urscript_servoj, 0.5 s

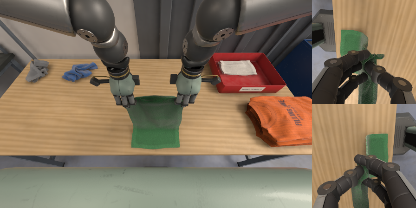R joints 131 26 -117 129 -62 23 9, 405 -102 1087, 2 0 -100, -100 -1 -2, 4, tips 0 -9 144, 23 -6 143, 0 13 147, -23 2 146. L joints 131 27 -117 129 -63 23 9, 402 106 1085, 2 0 -100, 100 0 2, 3, tips 0 11 144, 23 0 145, 0 -10 146, -23 2 145. Torso joints 782. Base. Head 0 57. Camera 125 0 1495, 54 0 -84, 0 -100 0
servoj([2.2932, 0.4584, -2.0404, 2.2454, -1.0805, 0.3997, 0.1617]) # right
rq_move(248) # right
set_thumb([0.000, -0.009, 0.144]) # right
set_index([0.023, -0.006, 0.143]) # right
set_middle([0.000, 0.013, 0.147]) # right
set_ring([-0.023, 0.002, 0.146]) # right
servoj([2.2834, 0.4713, -2.0341, 2.2554, -1.0947, 0.3978, 0.1604]) # left
rq_move(248) # left
set_thumb([0.000, 0.011, 0.144]) # left
set_index([0.023, 0.000, 0.145]) # left
set_middle([0.000, -0.010, 0.146]) # left
set_ring([-0.023, 0.002, 0.145]) # left
set_torso([0.782])
set_base([0.000, 0.000, 0.0000])
set_head([0.0003, 0.9996])

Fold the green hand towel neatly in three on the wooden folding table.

servoj([2.1854, 0.4079, -2.1498, 2.1338, -1.0185, 0.2072, 0.0761]) # right
rq_move(255) # right
set_thumb([0.000, 0.001, 0.139]) # right
set_middle([0.000, 0.005, 0.144]) # right
set_ring([-0.023, -0.003, 0.144]) # right
servoj([2.1721, 0.4184, -2.1361, 2.1374, -1.0412, 0.2080, 0.0673]) # left
rq_move(255) # left
set_thumb([0.000, 0.000, 0.139]) # left
set_index([0.023, 0.002, 0.143]) # left
set_middle([0.000, -0.003, 0.144]) # left
set_ring([-0.023, 0.005, 0.143]) # left
set_torso([0.781])
